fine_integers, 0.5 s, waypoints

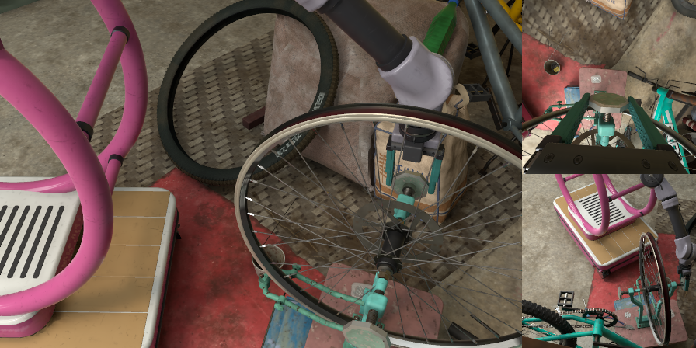R 922 -19 490, 12 2 -99, 92 -37 11, 69. Camera 637 -709 1203, -1 71 -71, 100 1 0
92195,-1938,48968,25517,17341,1755,6911

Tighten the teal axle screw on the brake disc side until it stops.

92097,-1974,48751,23881,16234,3544,5800
